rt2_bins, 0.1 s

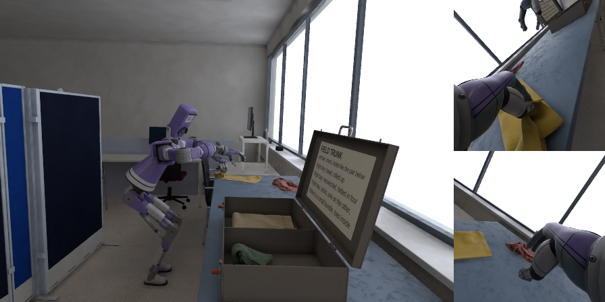R 617 -165 192, 45 23 -87, 84 24 49, 49, tips 15 15 124, 21 79 125, 4 79 125, -13 80 122. L 505 140 57, 19 -18 -97, -71 65 -26, 0, tips 16 -47 121, 18 -59 126, 3 -53 123, -12 -53 122. Base. Camera 485 -2317 543, 2 99 -12, 100 -2 3

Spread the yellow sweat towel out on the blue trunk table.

0 128 128 128 128 128 128 124 128 128 128 128 128 128 128 128 128 128 128 128 128 128 128 128 128 128 179 128 135 129 128 123 128 128 125 128 128 128 128 128 128 128
